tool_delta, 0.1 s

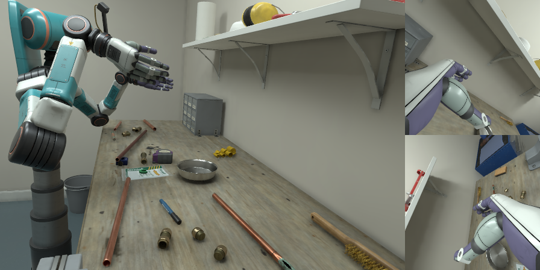R -123 -15 808, 84 11 53, 44 43 -79, 93, tips 15 -10 122, 21 103 119, 4 105 123, -13 105 119, -28 101 98. L -192 71 1341, 57 10 -82, -82 -2 -57, 93, tips 15 10 122, 21 -103 119, 4 -105 123, -13 -106 119, -28 -101 98. Camera 389, 2 23 97, 100 -7 0

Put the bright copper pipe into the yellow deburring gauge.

R500500500i498500500m500485501r500493502l500498501 L500500500
